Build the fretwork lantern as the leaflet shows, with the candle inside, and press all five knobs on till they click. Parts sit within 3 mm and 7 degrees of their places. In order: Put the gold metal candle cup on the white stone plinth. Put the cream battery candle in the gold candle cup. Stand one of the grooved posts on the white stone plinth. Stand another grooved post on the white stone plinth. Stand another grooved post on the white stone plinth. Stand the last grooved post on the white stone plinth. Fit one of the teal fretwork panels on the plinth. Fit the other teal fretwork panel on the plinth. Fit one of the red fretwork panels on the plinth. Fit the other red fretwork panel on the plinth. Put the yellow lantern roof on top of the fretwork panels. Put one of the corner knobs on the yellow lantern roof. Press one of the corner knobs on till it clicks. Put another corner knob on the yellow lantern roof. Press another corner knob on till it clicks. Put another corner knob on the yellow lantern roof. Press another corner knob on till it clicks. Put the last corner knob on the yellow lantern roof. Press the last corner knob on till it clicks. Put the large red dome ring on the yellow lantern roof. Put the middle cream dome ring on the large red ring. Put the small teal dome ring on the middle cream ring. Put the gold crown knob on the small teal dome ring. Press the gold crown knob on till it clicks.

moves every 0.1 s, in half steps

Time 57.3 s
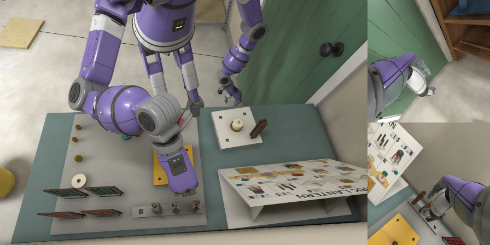C562 R501641278501600500536500407019t515523624i515570626m506544574r490540566e435628335 L579776431492600502403492524040t515481624i521426625m504426625r488425622e580658453

R432508446498540502500
R437506449498536500500
R440508455500534500500
R450506461500524500500
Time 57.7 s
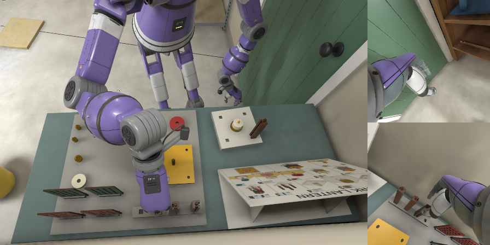C562 R488643268501600500511500401019t515523624i515570626m506544574r490540566e433627335 L579776431492600502403492524040t515481624i521426625m504426625r488425622e580658453

R461504469
R476502480498504500500
hold
hold
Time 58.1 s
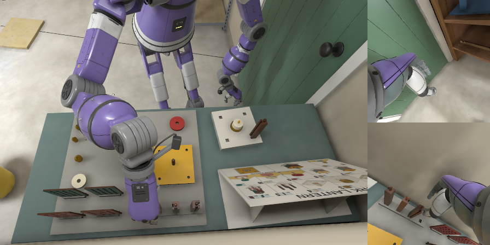C562 R484643264501600500508500400019t515523624i515570626m506544574r490540566e431626335 L579776431492600502403492524040t515481624i521426625m504426625r488425622e580658453

hold
R500514502500500502500t500501500e494498501
R501526504
R498536502
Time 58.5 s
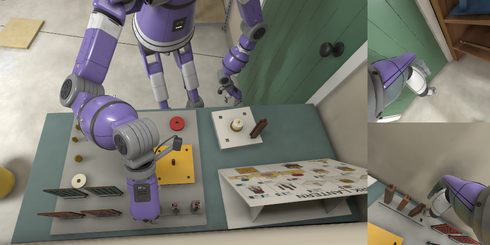C562 R484646265500600500508500400018t515524624i515570626m506544574r490540566e430626336 L579776431492600502403492524040t515481624i521426625m504426625r488425622e580658453

R500540502
R498540500
R500532500
R500526500500500502500
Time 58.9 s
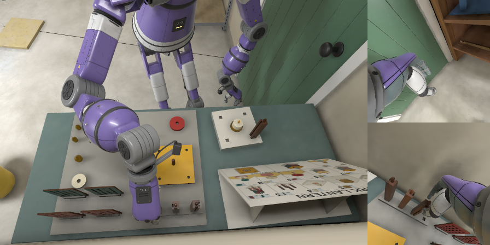C562 R484654265500600500508500400018t515524624i515570626m506544574r490540566e429629338 L579776431492600502403492524040t515481624i521426625m504426625r488425622e580658453

R500520500
hold
R500504500
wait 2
Rt500504500i500495500
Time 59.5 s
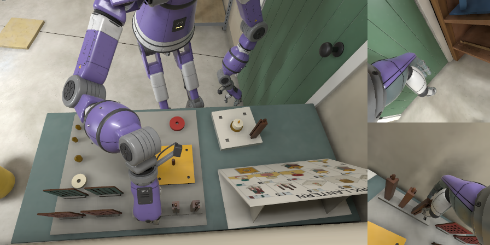C562 R484656265499600500508500400018t515524624i515570626m506544574r490540566e429630338 L579777431492600502403492524040t515481624i521426625m504426625r488425622e580658453

hold
Rt500504500i500494500
Rt500503500i500494500
Rt499503500i500494500
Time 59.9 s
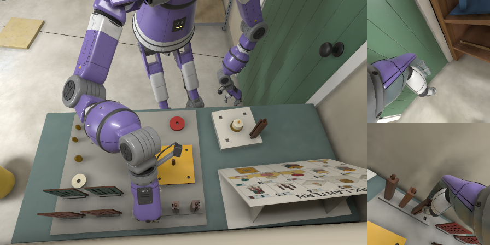C562 R484656265499600500508500400010t515529624i515563626m506544574r490540566e429630338 L579777431492600502403492524040t515481624i521426625m504426625r488425622e580658453

Rt499503500i500494500
Rt500501500i500497499
Rt501506498i501493497m500500499r500500499
Rt502511497i502489496m500500497r500500497
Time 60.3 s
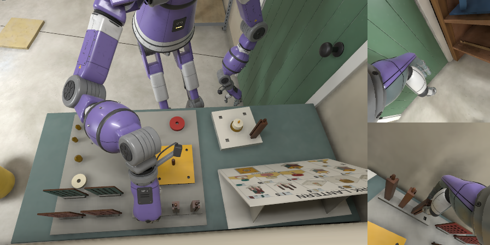C562 R484656265499600500508500400008t515529624i516560625m506544574r490540565e429630338 L579777431492600502403492524040t515481624i521426625m504426625r488425622e580658453

Rt501513496i502488496
R500496500t501513496m500500497r500500497
R500492500m500500497r500500497
R500480500i502488496m500500497
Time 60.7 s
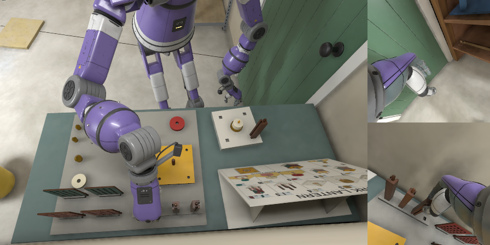C562 R484655265499600500508500400007t515530624i516560625m506544570r490540561e429630338 L579777431492600502403492524040t515481624i521426625m504426625r488425622e580658453

R500468500t501512497m500500497r500501497
R500468500
R500482500m500500497r500501497
hold
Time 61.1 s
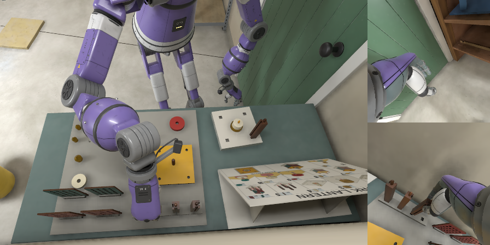C562 R484650265499600500508500400007t515530624i516560625m506544566r490541557e430628337 L579777431492600502403492524040t515481624i521426625m504426625r488425622e580658453

Rm500500497r500501498
hold
R506492511500496500500m500501497r500502499
R516482528500492500500
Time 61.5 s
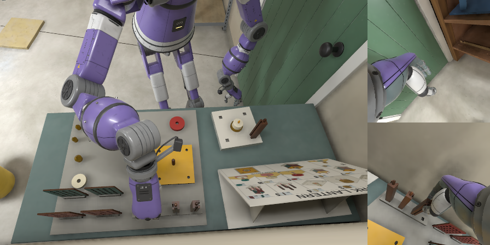C562 R485649266499600500510500400007t515530624i516560625m506545563r490543556e430628337 L579777431492600502403492524040t515481624i521426625m504426625r488425622e580658453

R527472546500482500500
R539466564500472500500
R547464572500466500500
R550466578502462500500
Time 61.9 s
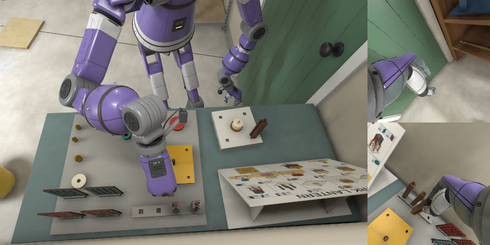C562 R493642279499600499529499404008t515530624i516560625m506545562r490544556e428628338 L579776431492600502403492524040t515481624i521426625m504426625r488425622e580658453

R552470578502462500500
R556472579502462500500
R558474578502462500500
R560476578500460500500e520496490
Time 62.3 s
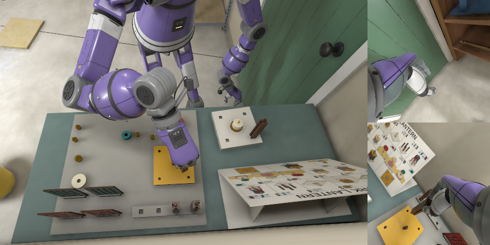C562 R505636296499600499554500416008t515530624i516560625m506545562r490544556e431628337 L579777431492600502403492524040t515481624i521426625m504426625r488425622e580658453

R560480576500460500500
R561482574502462500500
R563486575502462500500
R565488575500462500500
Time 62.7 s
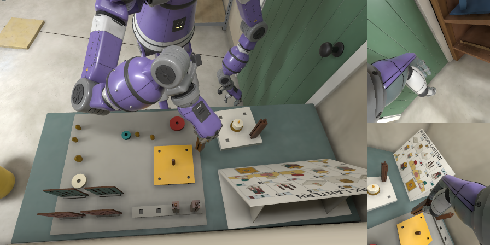C562 R517633311499600499575500434008t515530624i516560625m506545562r490544556e437628334 L579777431492600502403492524040t515481624i521426625m504426625r488425622e580658453

R563492573500462500500
R567492575502460500500
R567496573502462500500
R569500572500462500500
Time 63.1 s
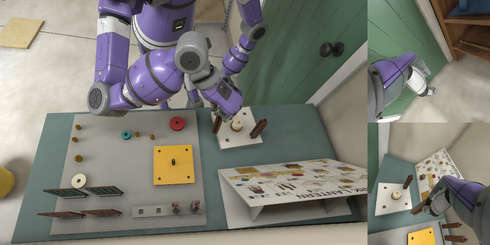C562 R531632327499600499590500457008t515530624i516560625m506545562r490544556e449629333 L579776431492600502403492524040t515481624i521426625m504426625r488425622e580658453

R571504572500462500500
R571506570502462500500
R570512566502462500500
R572518566500462498500
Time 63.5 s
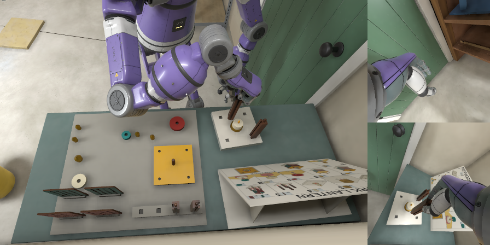C562 R546634341499600499599501484008t515530624i516560625m506545562r490544556e462629333 L579777431492600502403492524040t515481624i521426625m504426625r488425622e580658453

R569524564500462498500
R571532562500462498500
R563542553500464500500
R553550543500468500500
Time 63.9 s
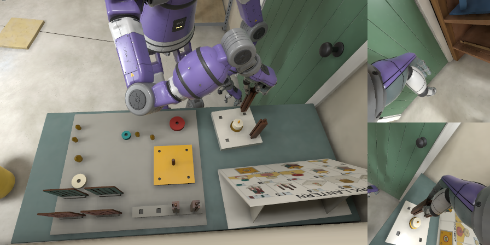C562 R560641353500600498599501511008t515530624i516560625m506545562r490544556e474631337 L579777431492600502403492524040t515481624i521426625m504426625r488425622e580658453

R538550529502474500500
R521542516502486498500
R507530507
R502518502
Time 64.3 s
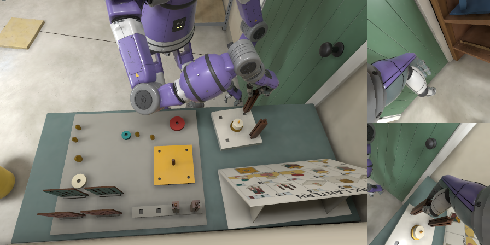C562 R564649356501600499598500520008t515530624i516560625m506545562r490544556e477635340 L579776431492600502403492524040t515481624i521426625m504426625r488425622e580658453

R500508500500500500500t502513496
hold
R500500500
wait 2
R502502500
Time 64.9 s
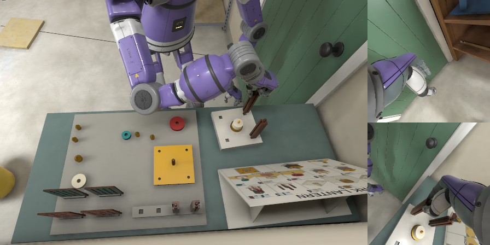C562 R564650356500600499598500520007t516531624i516560625m506545562r490544556e476635340 L579776431492600502403492524040t515481624i521426625m504426625r488425622e580658453

R504506497
R504508497
R502508498
R500506500
